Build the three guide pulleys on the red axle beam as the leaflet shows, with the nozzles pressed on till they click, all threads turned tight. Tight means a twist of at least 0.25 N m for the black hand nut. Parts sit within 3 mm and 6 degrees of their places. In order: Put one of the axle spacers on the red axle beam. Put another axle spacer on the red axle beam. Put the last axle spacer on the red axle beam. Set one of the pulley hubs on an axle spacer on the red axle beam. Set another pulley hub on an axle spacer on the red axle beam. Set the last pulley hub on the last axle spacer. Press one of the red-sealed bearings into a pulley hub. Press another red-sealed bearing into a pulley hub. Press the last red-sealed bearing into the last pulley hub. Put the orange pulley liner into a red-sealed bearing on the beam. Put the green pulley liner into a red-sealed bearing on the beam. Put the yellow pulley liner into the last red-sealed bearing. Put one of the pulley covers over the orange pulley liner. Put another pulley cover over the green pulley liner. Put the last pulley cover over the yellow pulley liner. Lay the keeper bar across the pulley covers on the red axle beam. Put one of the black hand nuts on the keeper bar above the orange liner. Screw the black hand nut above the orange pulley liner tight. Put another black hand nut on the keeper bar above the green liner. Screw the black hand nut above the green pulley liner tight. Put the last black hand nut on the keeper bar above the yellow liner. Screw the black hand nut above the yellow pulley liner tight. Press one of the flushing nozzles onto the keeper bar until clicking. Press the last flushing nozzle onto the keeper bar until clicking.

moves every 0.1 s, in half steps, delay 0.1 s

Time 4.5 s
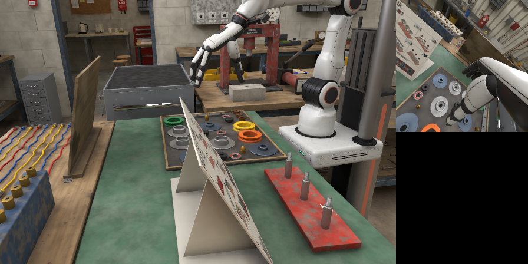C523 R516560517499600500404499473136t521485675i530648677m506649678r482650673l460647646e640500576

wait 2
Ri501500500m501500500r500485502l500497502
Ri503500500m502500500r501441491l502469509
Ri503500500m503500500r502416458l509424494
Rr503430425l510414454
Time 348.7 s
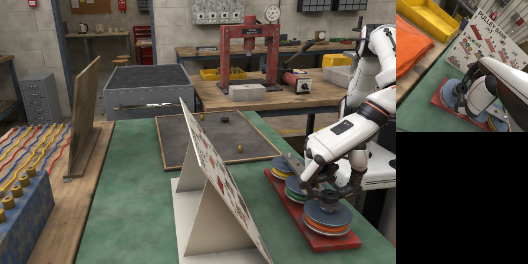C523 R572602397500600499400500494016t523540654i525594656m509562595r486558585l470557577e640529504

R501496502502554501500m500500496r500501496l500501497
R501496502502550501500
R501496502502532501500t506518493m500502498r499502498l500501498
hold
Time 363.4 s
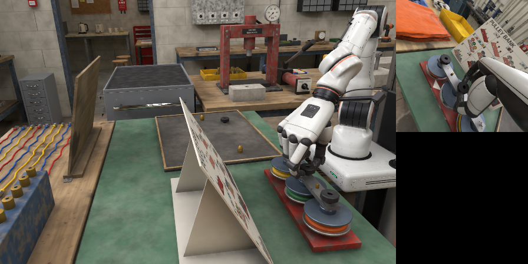C523 R568603426499600500422500437018t524539654i524594656m509564589r486560579l469559572e646516535

R501500502500534500500t501517494i503483492
R501498502500552500500t501518494i503482492
R501498502500564500500t502518494
R501498502499566502500t501514496i502487495
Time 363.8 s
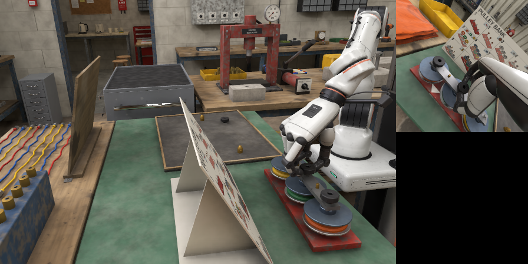C523 R568603426500600499407500463018t524539654i524593656m509564589r486561579l469559572e646516533

R501496502501542502500t501505499i501495499
Rt500499500i500501500
R499498502
Rt500499499i500502499
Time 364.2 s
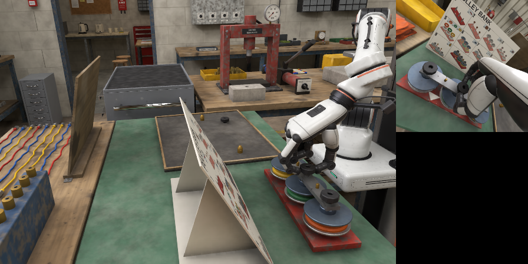C523 R568603426499600499401499487020t524537655i524595656m509564589r486561579l469559572e645518528

Rt500498500i500502500
Rt499498500i499503500
Rt499498500
Rm500500502r500499501l500499501
Rm500499508r500500505l501498505
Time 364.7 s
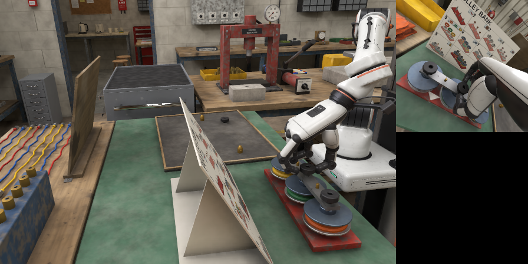C523 R568603426500600500401500487024t524535655i524598656m509564589r486561579l469559572e645518527

R501498496m500499508r500498505l502496506
R505490466m500500509r500497509l501498507
R511484441m500500508r500499506
R509488455i500501500m500499507r500500505l500500503
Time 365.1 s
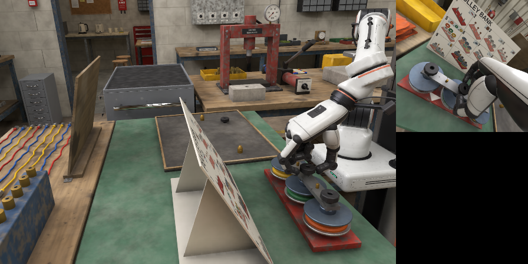C523 R569602423500600500401500487025t523534654i524598656m509563598r486558586l470556578e644519525

R504496487r500500503l501500502
Rr500500503l501500502
Rt500504500i500497500m500500501r500499503l501500503
Rt501505500i501495500
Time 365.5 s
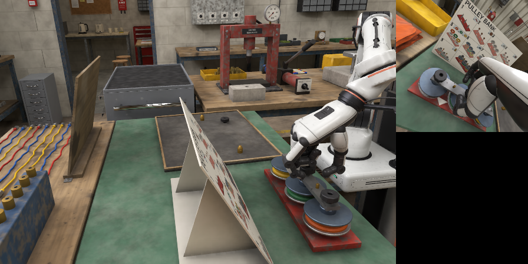C523 R570601417500600500401500487025t523534654i524599656m509562605r486558592l470556582e643520520

hold
Rt500504499i500497499m500500499r500500499
Rt500499500i500499500m499500500r499500500
Rt500500499i500497499
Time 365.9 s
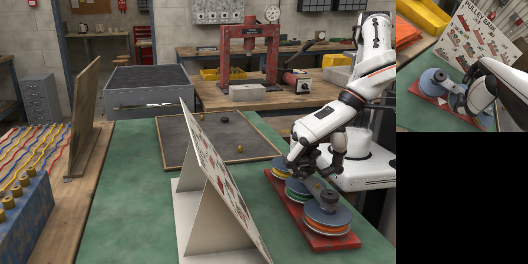C523 R570601417500600500401500487016t524540654i524594656m509562605r486557593l470556584e643520520

R500498506t501506498i502491497m500500496r500501497l500500497
R505498526t500501500i500499500m500500501r501500500l500500501
R508498552i499503502r500500501
R500498575t500496502
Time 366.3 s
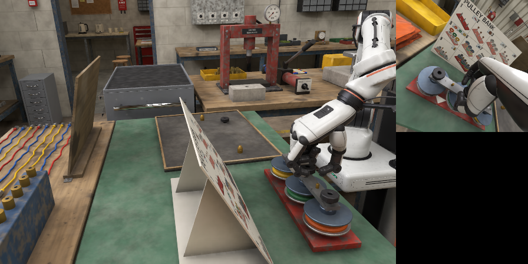C523 R570601421500600500401500487012t524542653i525590655m509561604r486557592l470556584e644520522

R488500586t500498501
R484502558501502498500i500495499
R481498515i500497499
R489500466i500499499
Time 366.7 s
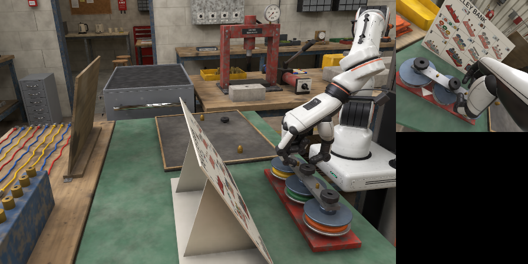C523 R568600434500600499401500487018t524539655i524595657m508561606r486557594l470556585e647516533

R499500431
R513500425
R519500439t504506499
R518500487
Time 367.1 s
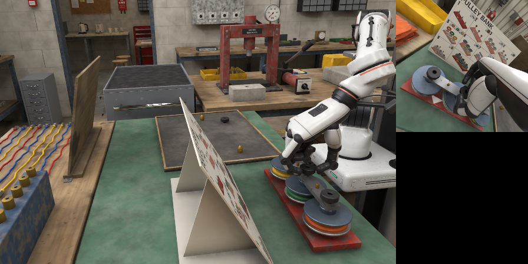C523 R568601420500600500401500487019t524538655i524594656m508561606r486557594l470556585e644519524

R513498535t500501500
R501494569
R490496580i500499500
R484500564
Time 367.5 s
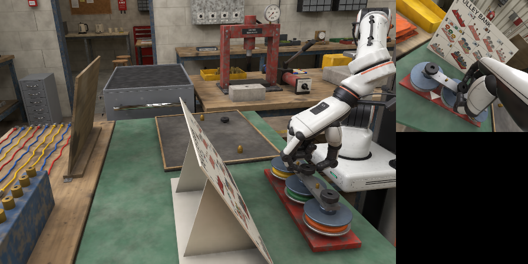C523 R569601428500600500401500487019t524540655i524598657m508562606r486557594l470556585e646518528

R481498524i501497499
R487500471i500499500
R498500435
R511500424
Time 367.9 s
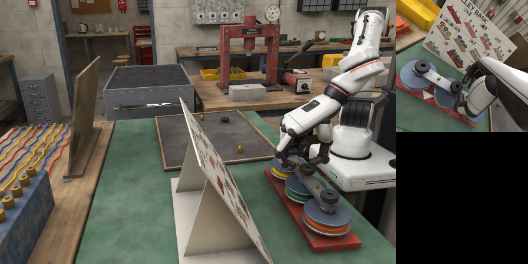C523 R567601429500600500401500487020t522537655i524594656m508561606r486557594l470556585e646517531

R519498435t504505499
R518500480t503505499
R515498527t501501500
R504496566
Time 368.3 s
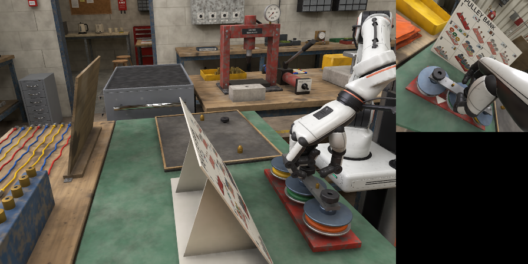C523 R570601420500600501401500487017t525540655i524594657m508561606r486557594l470556585e644520521

R491496583t499499500
R485500568i500495498
R481498530i500496499
R485500479i500499500
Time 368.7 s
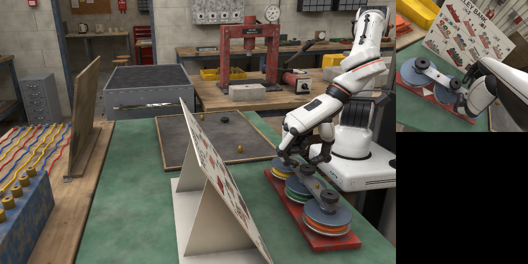C523 R568601433500600499401500487017t524539655i524595657m508561606r486557594l470556585e647516533

R496500441
R511500426
R517498432t504505499
R518500474t503506499
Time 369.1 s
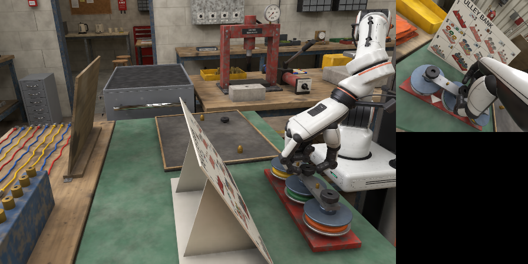C523 R568601421500600500401500487020t523537655i524594657m509561606r486557594l470556585e644519525

R517498519t501502500
R505496562
R494498581t499499500
R486500573
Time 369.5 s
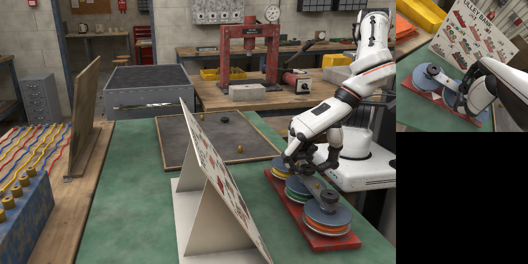C523 R570601427499600500401499487018t525540655i524599658m508562606r486557594l470556585e645518527

R483498537i500495498
R483498487i500499499
R493500444
R507500425
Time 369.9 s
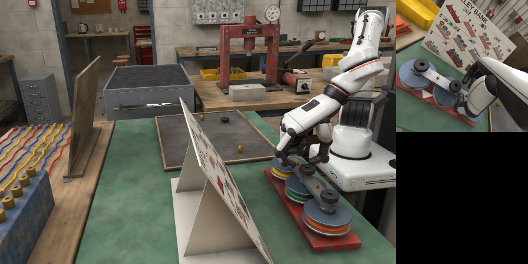C523 R567601430500600500401500487018t523538655i524594656m508561606r486557594l470556585e646517531

R516500428
R519500464t504506499
R520500512t501502499
R508496559
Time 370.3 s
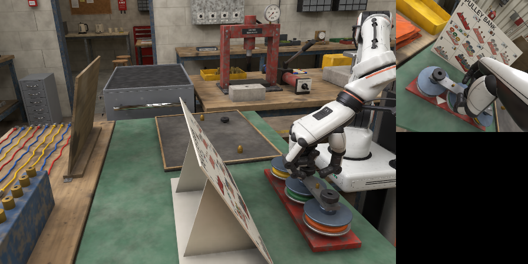C523 R570602419500600501401500487017t525540655i524594656m509561606r486557594l470556585e643520521

R494496579t499500500
R485500575
R483500545i501495499
R483498495i500498500
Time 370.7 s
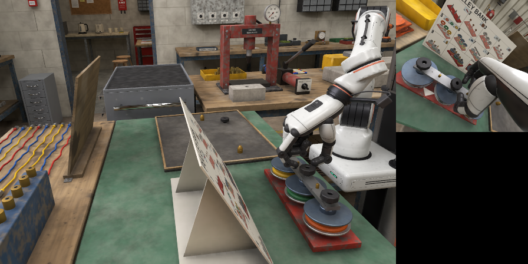C523 R568601433500600499401500487017t524540654i524595656m508561606r486557594l470556585e647517532

R491500452i500499500
R506500427
R518498424t504503500
R518500457
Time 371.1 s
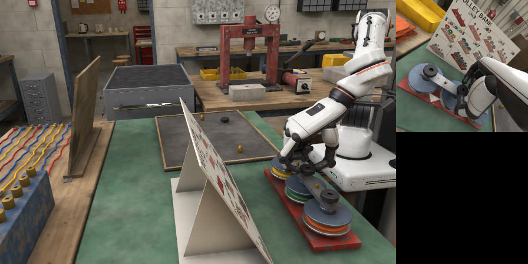C523 R568601423500600500401500487020t522536655i524594657m508561606r486557594l470556585e644518526

R518500503
R508496552
R498496579
R486500577t499500500
